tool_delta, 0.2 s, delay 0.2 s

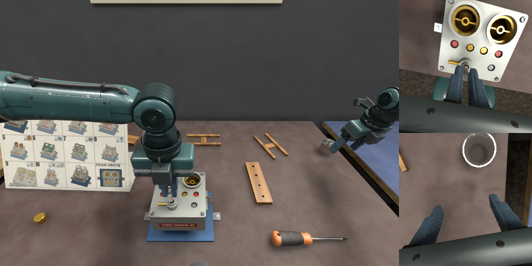R 499 413 464, -4 98 22, 98 0 18, 72. L -66 343 244, 0 100 0, 100 0 -1, 10. Base. Head 0 37. Camera 519, 0 60 80, 100 0 0

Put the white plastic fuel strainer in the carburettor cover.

R501500500500500500500 L500501509500500500498 B500500500
